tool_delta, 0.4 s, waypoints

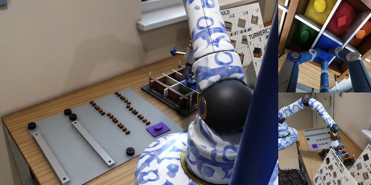R 226 589 1012, -1 100 -2, 76 2 65, 21, tips 0 -18 146, 15 9 146, -17 9 146. Base. Camera 662, 0 54 84, 100 -1 0

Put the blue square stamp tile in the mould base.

R500500510500500500485t500506497i488495495m513495494 B500500500
